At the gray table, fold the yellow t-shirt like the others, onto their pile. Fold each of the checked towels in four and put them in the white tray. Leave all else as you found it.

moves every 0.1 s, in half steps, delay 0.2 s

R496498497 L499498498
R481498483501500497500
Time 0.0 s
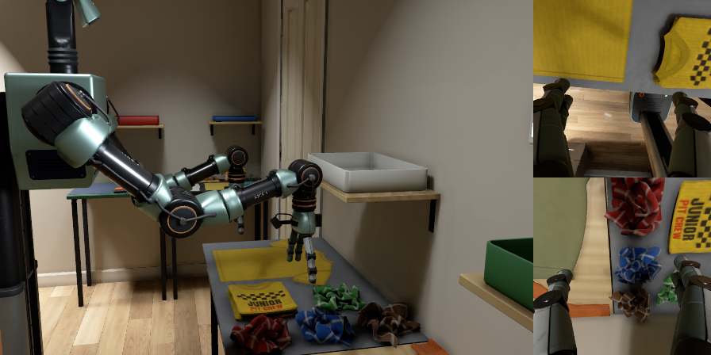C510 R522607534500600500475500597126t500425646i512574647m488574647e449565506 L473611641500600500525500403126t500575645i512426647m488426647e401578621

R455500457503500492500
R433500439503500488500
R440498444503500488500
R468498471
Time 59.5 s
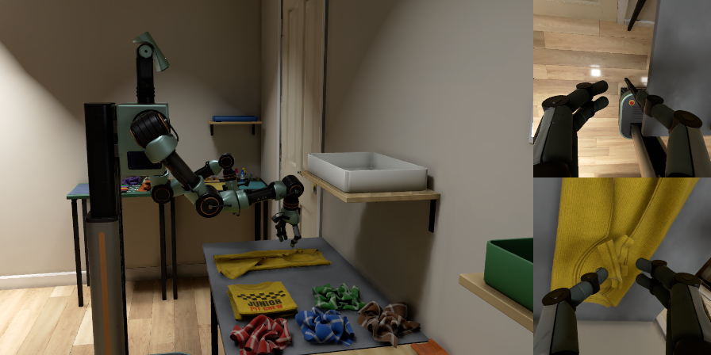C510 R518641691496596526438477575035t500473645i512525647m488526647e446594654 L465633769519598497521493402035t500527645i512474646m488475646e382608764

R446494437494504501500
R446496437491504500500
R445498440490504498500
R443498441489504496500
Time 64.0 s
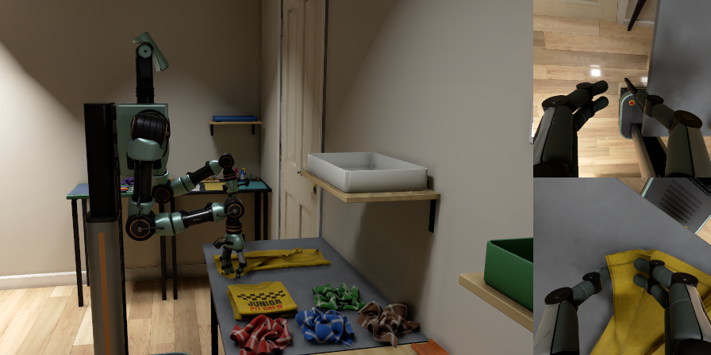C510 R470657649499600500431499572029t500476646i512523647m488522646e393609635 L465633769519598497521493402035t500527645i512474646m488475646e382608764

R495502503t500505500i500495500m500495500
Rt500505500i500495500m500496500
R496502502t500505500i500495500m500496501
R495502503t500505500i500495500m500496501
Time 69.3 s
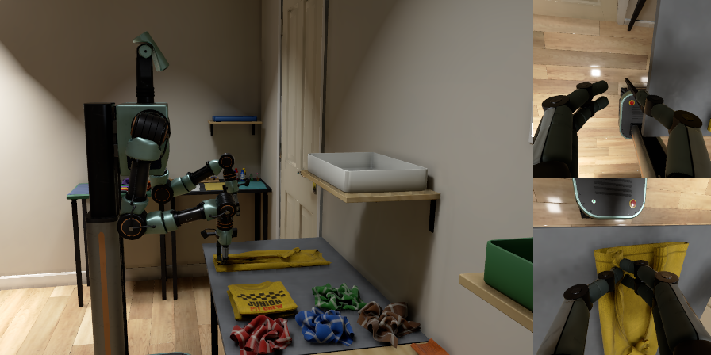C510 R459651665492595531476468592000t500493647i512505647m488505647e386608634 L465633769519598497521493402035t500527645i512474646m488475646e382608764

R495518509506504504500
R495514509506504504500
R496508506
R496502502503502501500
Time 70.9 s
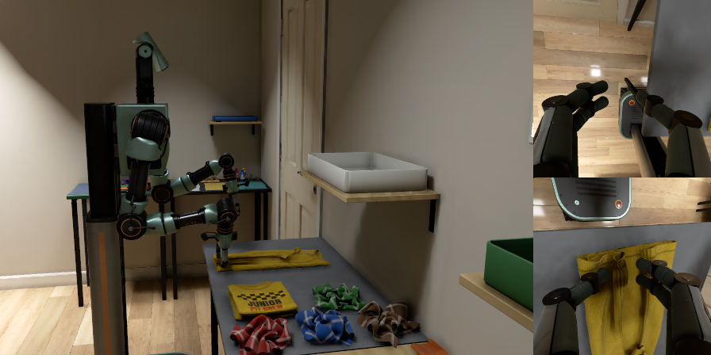C510 R458654671489590541480457588035t500473645i512526647m488526646e386608634 L465633769519598497521493402035t500527645i512474646m488475646e382608764

R497496508504500500500
R497494508504500500500
R495494509505500502500t500501500
R497494508505500502500
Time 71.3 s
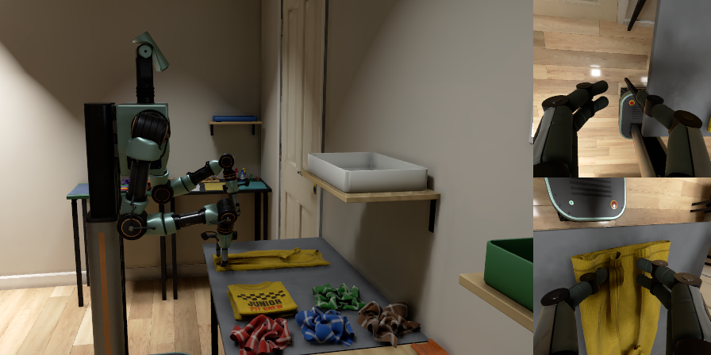C510 R457653673488589544480454587037t500472645i512526647m488526646e386608634 L465633769519598497521493402035t500527645i512474646m488475646e382608764

R497494508505500502500
R496494506504500500500t500501500
R497494504
hold
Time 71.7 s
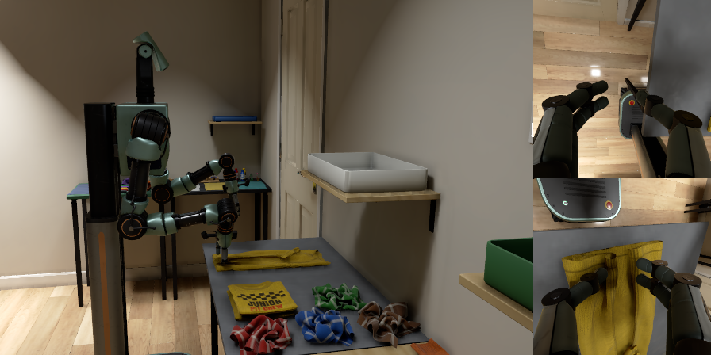C510 R457652675487587547481451585036t500473645i512526647m488526646e386608634 L465633769519598497521493402035t500527645i512474646m488475646e382608764

hold
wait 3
R504472494
R510444489499502498500
R522434485496502495500
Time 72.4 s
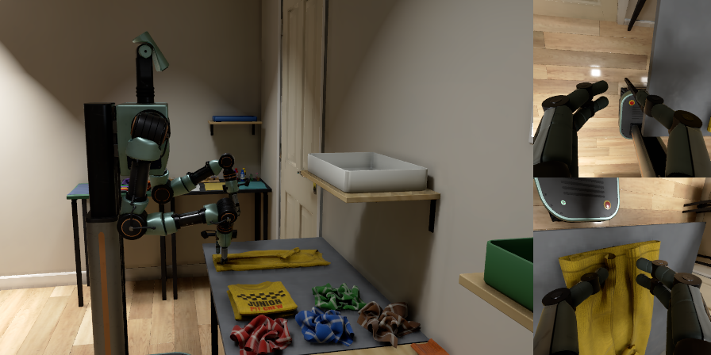C510 R457651675487587548481450585036t500473645i512526647m488526646e386608634 L465633769519598497521493402035t500527645i512474646m488475646e382608764

R532440483495500494500
R542448480493502490500
R550456479491502486500
R554464479488502484500
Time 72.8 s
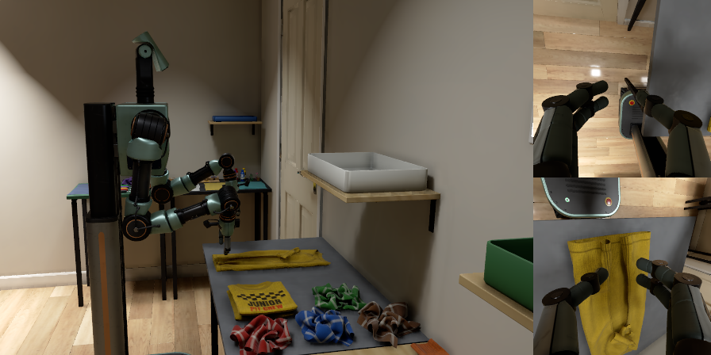C510 R461640672490588546480453586036t500473645i512526647m488526646e391609633 L465633769519598497521493402035t500527645i512474646m488475646e382608764

R559470479487504482500
R561476480485504483500
R559484479486504484500
R536492487490502489500
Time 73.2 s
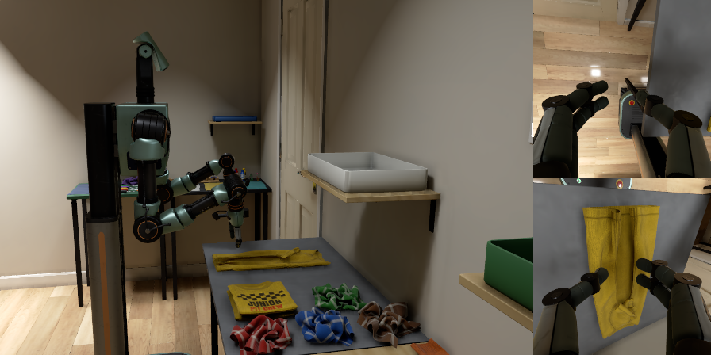C510 R473632668501592539478462590036t500473645i512526647m488526646e401610632 L465633769519598497521493402035t500527645i512474646m488475646e382608764

R513496494
hold
hold
hold
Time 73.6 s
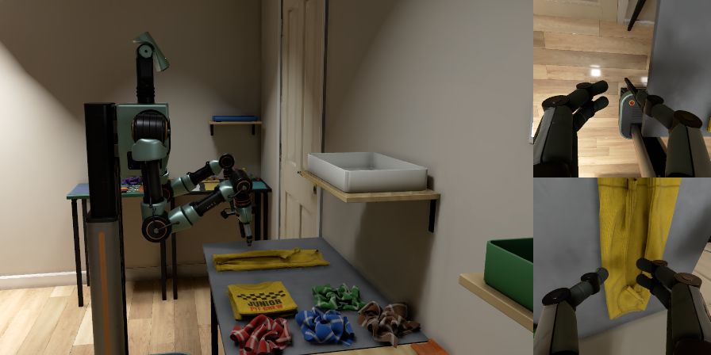C510 R481630665509594532477470593036t500473645i512526647m488526646e406610633 L465633769518598497521493402035t500527645i512474646m488475646e382608764

hold
B501496501
B505484503
B510469506
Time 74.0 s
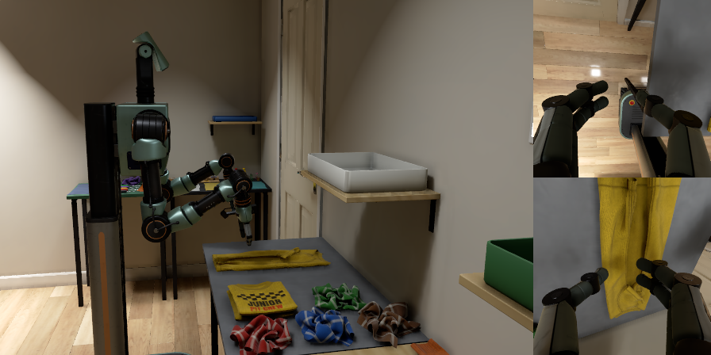C510 R481630665509594532476471593036t500473645i512526647m488526646e406610634 L465633769519598497521493402035t500527645i512474646m488475646e382608764

B514456508
B516452508
B514457507
B510469506
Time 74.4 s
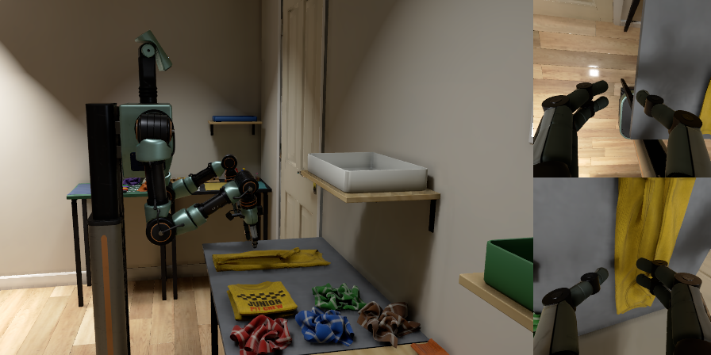C510 R488630655508594532475471592036t500473645i512526647m488526646e412610623 L470633759519598497522493403035t500527645i512474646m488475646e386608754

B505486503
B508493502
B518488504
B530477506
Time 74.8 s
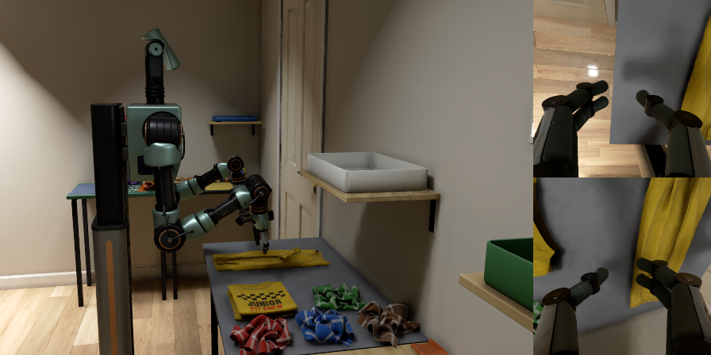C510 R495630645507594533474470592036t500473645i512526647m488526646e420610612 L476632748518598498524494403035t500527645i512474646m488475646e392608742

B535472506
B531475505
B520484504
hold
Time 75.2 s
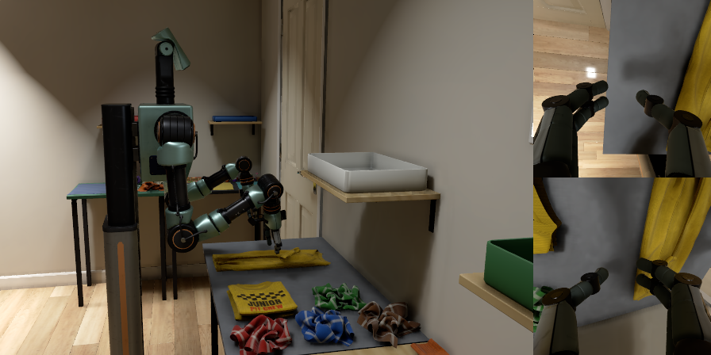C510 R509630641507594533472470591036t500473645i512526647m488526646e433610608 L488633745519598498525493403035t500527645i512474646m488475646e403608737

hold
hold
hold
hold
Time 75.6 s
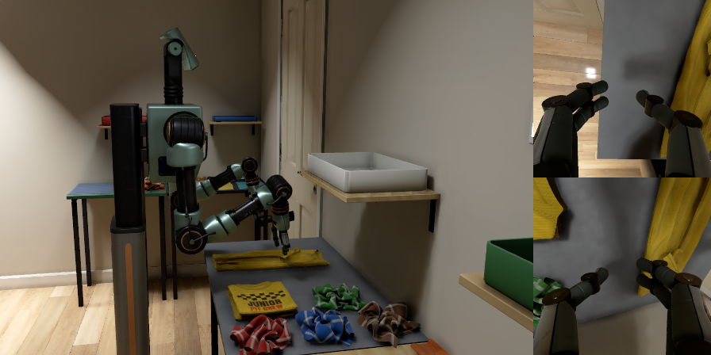C510 R512630641507594533472471591036t500473645i512526647m488526646e439610606 L490633744519598498526493404035t500527645i512474646m488475646e408608735

hold
hold
R494496501500500500500
hold
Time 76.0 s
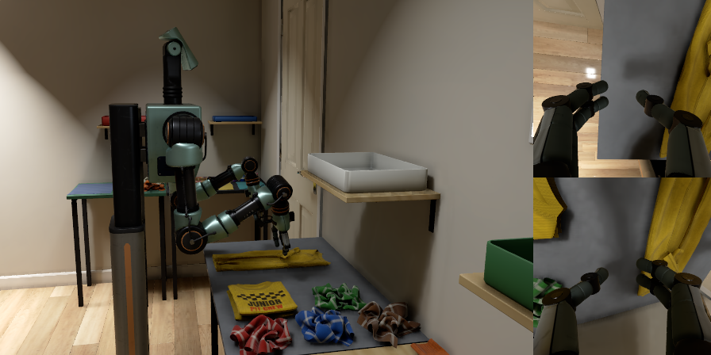C510 R513630640507594533472470591036t500473645i512526647m488526646e439610606 L491633744518598498526493404035t500527645i512474646m488475646e408608735

hold
R508502507501492497500t500502500i500497500m500498500 L515498489500512500500t500498500i500502500m500502500
R516506519501484493500t500504499i500496499m500497499 L528500480503526501500t500495499i500503499m500503499
R518508525500480491500t500502500i500498500m500498500 L533500476503532501500t500498500i500502500m500502500
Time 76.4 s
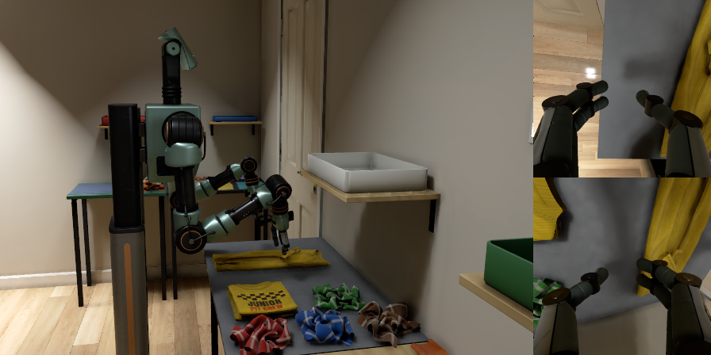C510 R512630641507594533471471591035t500473645i512526647m488526646e439610606 L490633744519598498525493403035t500527645i512474646m488475646e408608735

R518506525500480491500t500505499i500496499m500496500 L533500476502532499500t500495499i500504500m500504500
R518506525503480492500t500499501i500500501m500500501 L533500476502532499500t500501501i500500501m500500501
R518508525503480492500 L533502476502532499500
R520508524505478491500 L533504476502530499500
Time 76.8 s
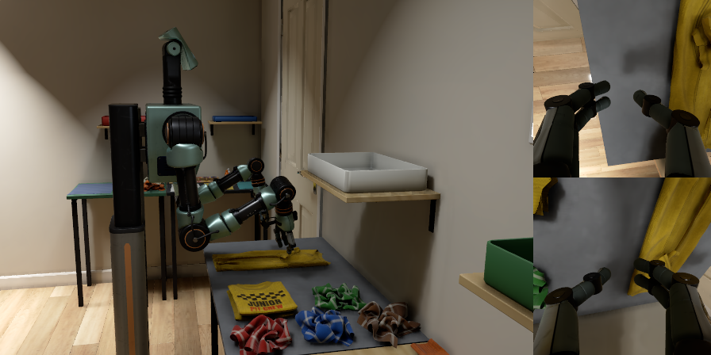C510 R517632646507594534457472586028t500478645i512522646m488523646e441610611 L498633739518598495502494400028t500522645i512478646m488478646e416609727

R520508524506478493500t500499500i500501500 L535504477502530499500t500501500
R522510523506478493500 L535506477500532500500
R523510525504478494500 L535506477499532498500
R523510525505478496500 L534506477501532497500
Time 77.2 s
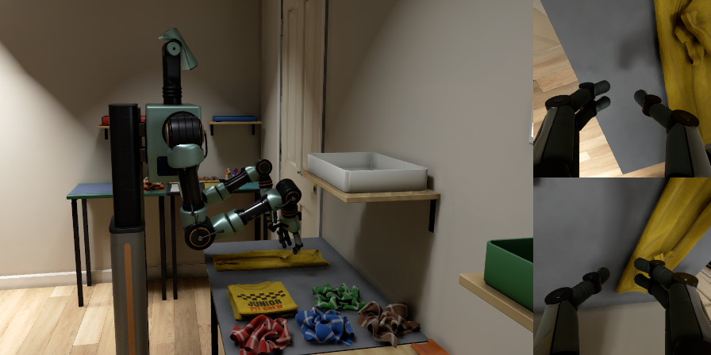C510 R521634651507592538443472577031t500475646i512523647m488524647e444609613 L505634734516598492480496402031t500525646i512477647m488477647e424608720

R524510526505478497500 L535506477501532497500
R523512525504478498500 L538506478501530497500
R525512526504476498500 L538508478502530499500
R526512527504476498500 L538508478502532499500
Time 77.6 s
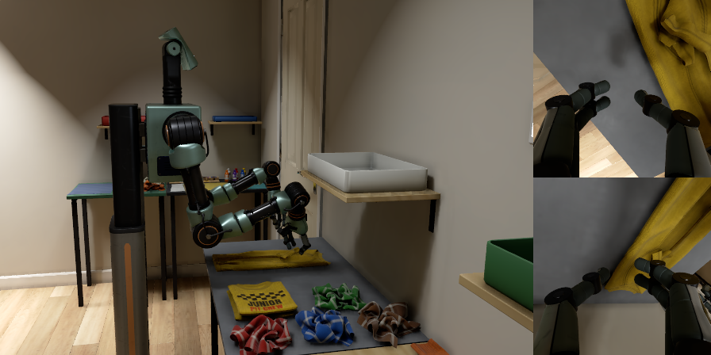C510 R526637657502591542430472566031t500475645i512524647m488524647e450608615 L513636729515598489458496409031t500525645i512477647m488477647e431607716

R526512527503476496500 L537510476499532498500
R526512527503474496500 L539510475499532498500
R527512529501474497500 L540510477501532497500
R528514527501474497500 L539510479500530496500
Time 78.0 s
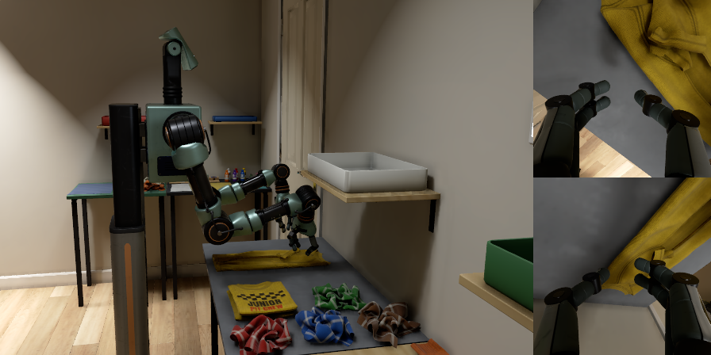C510 R532640662496590543419472552031t500475645i512524647m488524647e458606617 L521639724513598486438497421031t500525645i512477647m488477647e439604713

R529514528500474496500 L538514478498530496500
R528514527497474493500 L538516478498530496500
R526514527494474492500 L539516479498530496500
R527516529493472490500 L539518479498532496500
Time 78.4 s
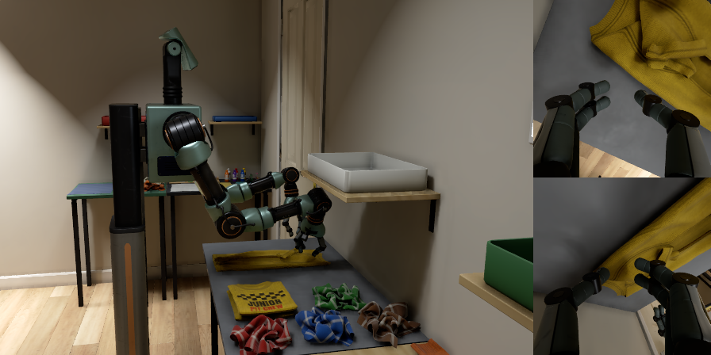C510 R538643668490590542410473535031t500475645i512524647m488524647e468602620 L530642719511598483422498437031t500525645i512477647m488477647e446600712

R529516528495472489500 L539518479498532496500
R528514527493472486500 L537520480500530496500
R528514527492472484500 L538520482500530496500
R526516527490472483500 L538522482498530496500
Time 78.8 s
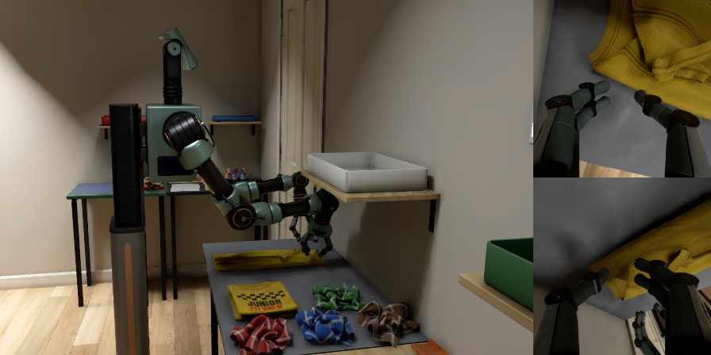C510 R545647674488593536403481517031t500475645i512524647m488524647e475596626 L538646715508598479410499457031t500525645i512477647m488477647e454595712

R525516524490472483500 L536520483496530497500
R514508516493482490500 L521512488498518496500
R504502505
hold
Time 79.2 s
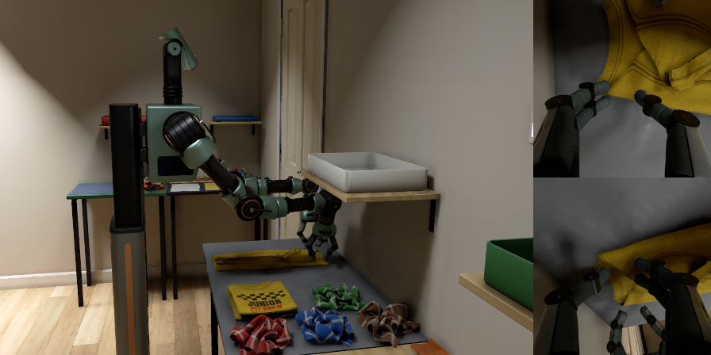C510 R550651679492596527400492498031t500475645i512524647m488524647e481590631 L546651711505597477403500477031t500525645i512477647m488477647e463588714

R496496497 L496496500500500500500
hold
hold
R500506500 L498504496
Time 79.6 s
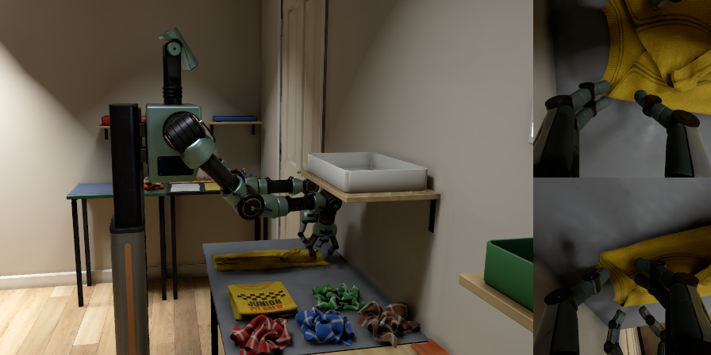C510 R551651679492596526400493497031t500475645i512524647m488524647e482589632 L546651711506597477403501478031t500525645i512477647m488477647e463587714

R500512500 L498510492
R501514497 L498514490
R501512497501502497500 L498512490
R499514498 L498514490
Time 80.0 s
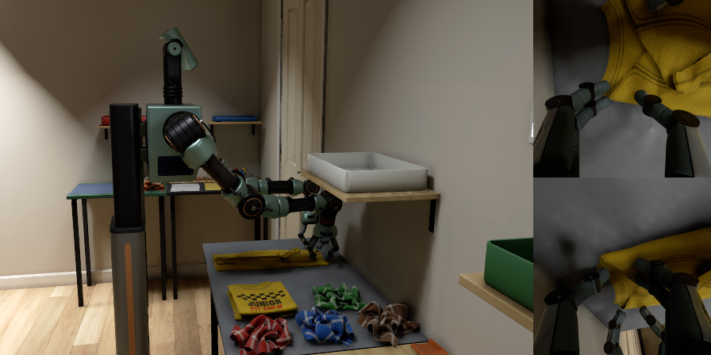C510 R551653680492596526400493497031t500475645i512524647m488524647e483588632 L546653710506597477403501478031t500525645i512477647m488477647e464587714

R497514499 L498512490
R499508498 L497508495
hold
hold
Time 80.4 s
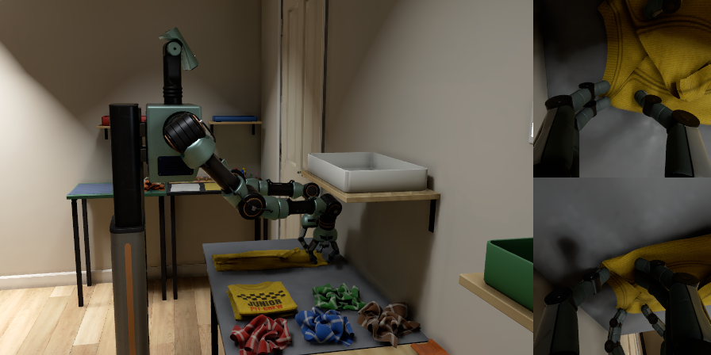C510 R551656679493596527400494498031t500475645i512524647m488524647e483589631 L546656708506597477403501478031t500525645i512477647m488477647e464587713

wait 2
R498500501i500499499 L497500499m500499500
R498504501 L499502498
R496504502 L499504498
R496504502i500499500 L499504498
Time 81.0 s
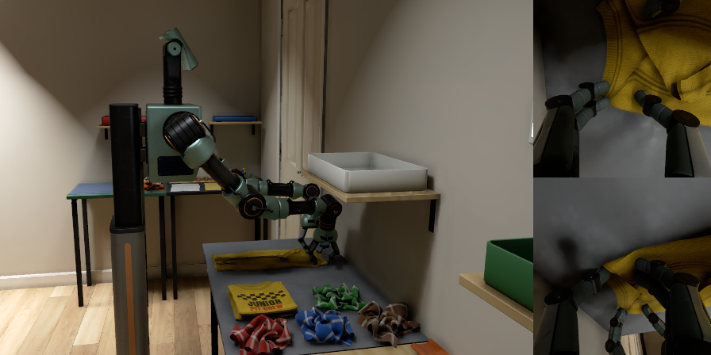C510 R552656679494596527400494498031t500475645i512524646m488524647e483588631 L546656708506597477403501478031t500525645i512477647m488477647e464587713

R496504502 Lm500499500
R498504501 L497502499
Ri500500501 L497504499
hold
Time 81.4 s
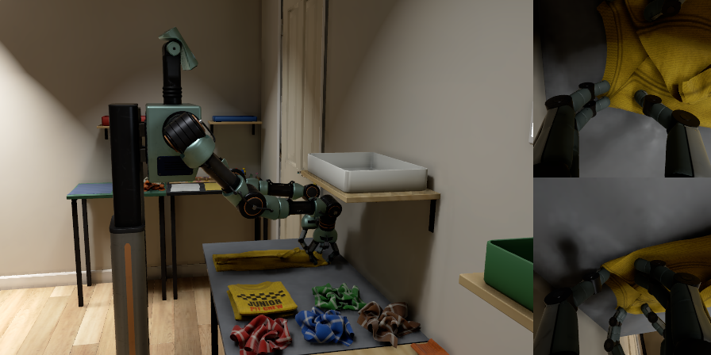C510 R551657680493596527400494498031t500475645i512523646m488524647e484588632 L547657708506597477403501478031t500525645i512477647m488477646e465586714

hold
R497504499t500505500i500497501m500495500 Lt500495500i500505500m500504500
R496504500 L495504498
R493504499t500505500i500496501m500495500 L492504497t500495500i500505500
R493504499t500505500m500495500 L492504497t500495500i500505500m500504501
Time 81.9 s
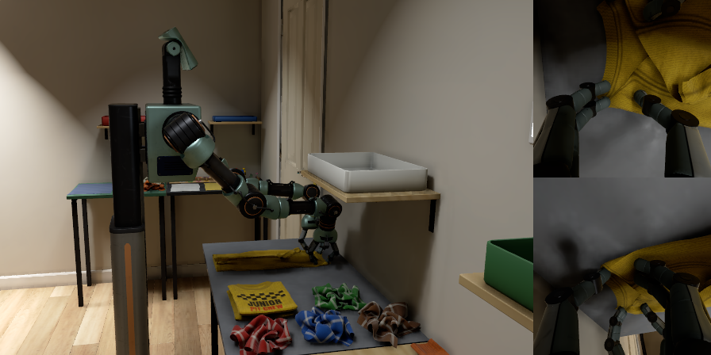C510 R551657680493596527400494498027t500478645i512523646m488522647e484588632 L547657708506597477403501478027t500523645i512479647m488478646e465586714

R493504499t500505500i500496501m500495500 L492504497t500495500i500505500
R493506499t500505500i500496500m500495500 L492506497t500495500i500505500m500504500
R491506500t500505500i500496500m500494500 L490506498t500495500i500505500m500505500
R491504500t500505500i500496501m500494500 L490506498t500495500i500505500m500505500
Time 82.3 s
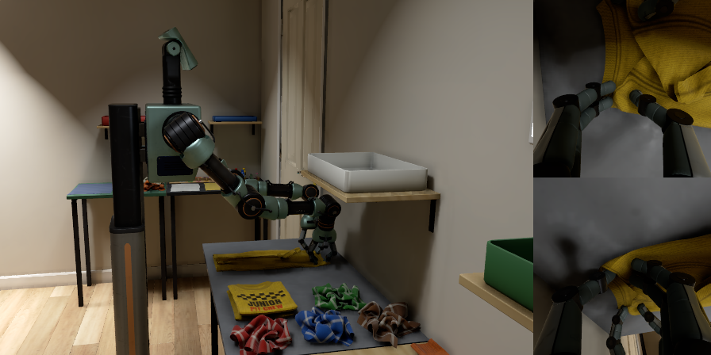C510 R551657680493596527400494498016t500484645i512519646m488516647e483589632 L546657707507597477403501478017t500517646i512485647m488481647e464587713

R493504499t500505500i500497501m500494500 L490506498t500495500i500506500m500505500
R493504499t500505500i500497501m500494500 L490506498t500494500i500506500m500505500
Rt500505500i500496501m500494500 L489506496t500494500i500506500m500501500
R496506500t500505500m500494500 Lt500494500i500506500
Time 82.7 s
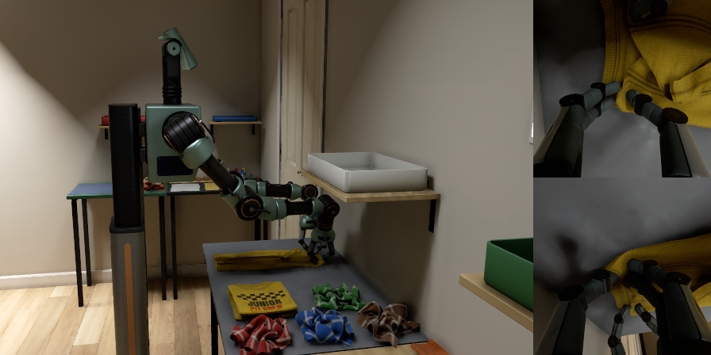C510 R549656680493596527400494498005t500489646i512515646m488509647e481590632 L545657707507597477403501478009t500513646i512490647m488484647e463588713

Rt500506500i500496501m500494500 Lt500493499i500507499
R497506499t500506499i500501500m500494499 Lt500497499i500503499
R497506499t500507497i500496499m500493497 Lt500487494i500511495m500511497
Rt500517491i500488495m500484492 Lt500479488i500518490m500518493
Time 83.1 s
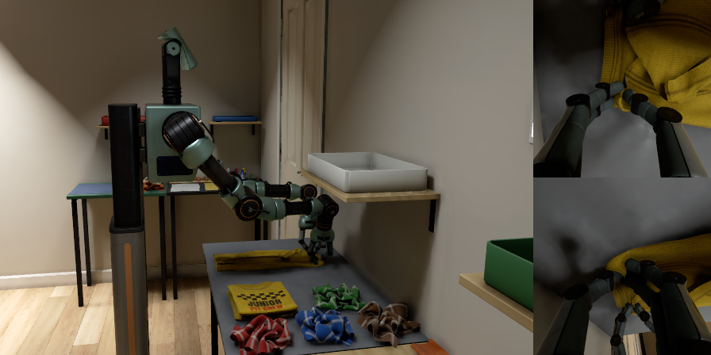C510 R549656680494596527400494498000t500493647i512512647m488506649e481590632 L544657707507597477403501478004t500509647i512494648m488482647e462589712

Rt500525485i500481492m500478488 Lt500474484i500522488m500522491
Rt500526484i500481492m500476487
Lm500516493
hold
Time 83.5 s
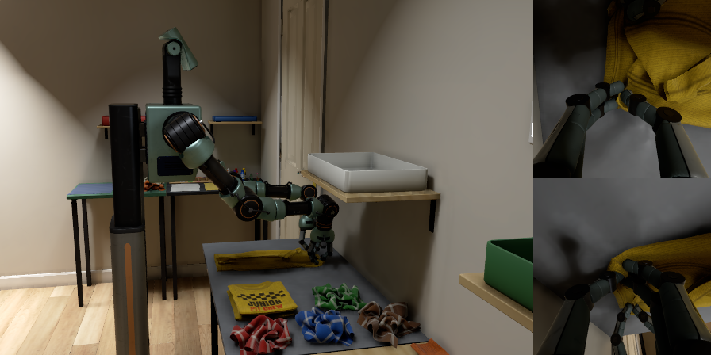C510 R549657680494596527400494498000t500495646i512508645m488505648e481590632 L544657707506597477403501478000t500506645i512494648m488489645e462589712

hold
Lt500477486
R496496497501500502500 L496496500497502499500
R494484496504498505500 L493482499495502498500
R492472497508498507500 L491468500493502499500
R492464497508500507500 L488462499493502499500
R489462496507500506500 L487462500492502497500
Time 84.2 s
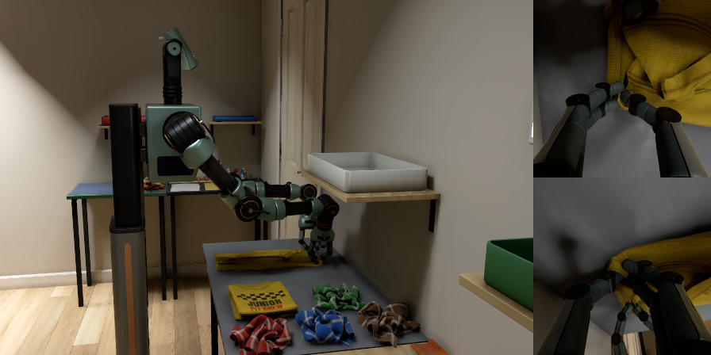C510 R548656680492596528400492498000t500495646i512508645m488504648e480590631 L544656707507597475402501478000t500506645i512494648m488490645e461590712

R487464495509500505500 L487462500492502497500
R485464496509500505500 L487462500493502499500
R485466496507500506500 L484464499495502498500
R485466496509500505500 L483466497495500498500
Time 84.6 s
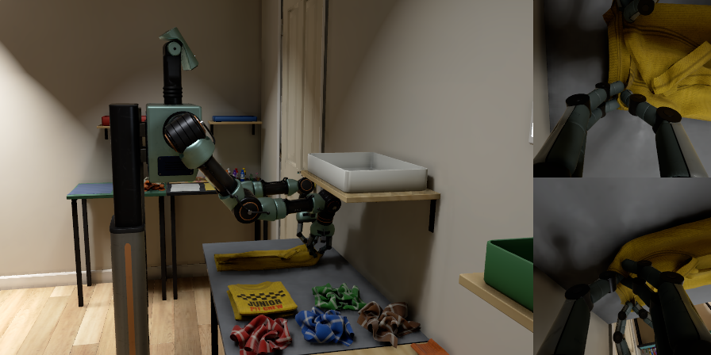C510 R547648679488593534401488497000t500495646i512508645m488504648e479592630 L542648707508595470402502480000t500506645i512494648m488491645e458592713

R482468495509500505500 L481468498495500498500
R480468496510500506500 L480466496495502498500
R479468497510500506500 L479466497495502498500
R478468495510500506500 L479470497495502498500
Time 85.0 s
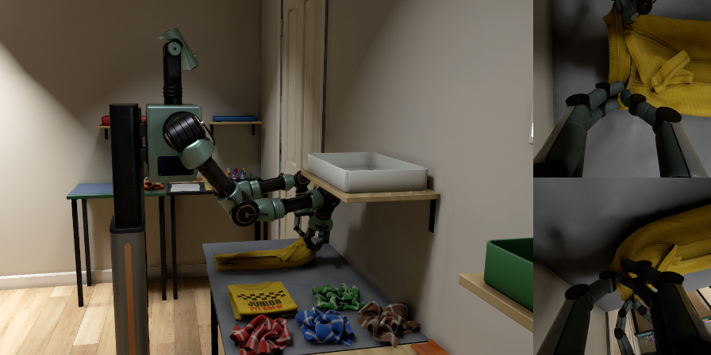C510 R544642679485591539401485497000t500495646i512508645m488504648e477594628 L539642707509594466402502480000t500506645i512494648m488491645e455594712

R478470495509500505500 L477472498496500500500
R483476497509500505500 L480476496496500500500
R490488498
hold
